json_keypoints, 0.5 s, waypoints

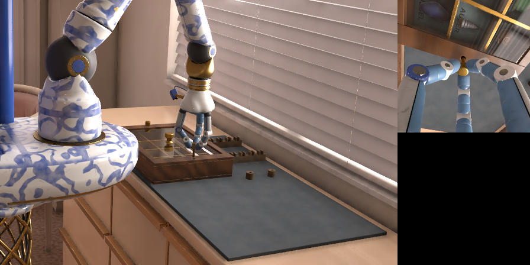R 424 95 110, 0 1 -100, 98 -18 0, 10, tips 0 -14 146, 11 6 146, -11 6 146. Base. Camera -324 -1386 614, 44 86 -27, 90 -44 7
{"arm": {"points": [424.6, 94.4, 229.6, 409.5, 97.8, 109.7, 439.2, 92.4, 109.6], "thumb": [0.0, -14.1, 145.6], "index": [10.7, 6.1, 146.0], "middle": [-11.3, 6.2, 146.0]}, "base": [0.0, 0.0, 0.000]}

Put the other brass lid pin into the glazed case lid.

{"arm": {"points": [424.2, 94.8, 222.5, 414.1, 97.4, 102.5, 433.8, 93.8, 102.4], "thumb": [0.0, -4.9, 141.0], "index": [-1.4, -1.9, 139.1], "middle": [1.7, -0.8, 139.0]}}
